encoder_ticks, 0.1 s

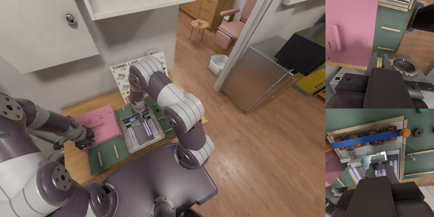R joints -16 31 32 96 1 22 15, 411 -86 104, -2 0 -100, 0 -100 0, 31. L joints 5 17 20 124 0 19 -95, 351 213 178, 0 0 -100, -100 1 0, 18. Torso joints 837. Base. Camera 5 -30 830, 48 -25 -84, -45 -89 0
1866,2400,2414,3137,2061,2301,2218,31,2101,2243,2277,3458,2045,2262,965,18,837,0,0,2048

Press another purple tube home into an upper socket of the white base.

1870,2411,2407,3121,2058,2309,2217,0,2100,2246,2277,3454,2045,2264,966,18,837,0,0,2048
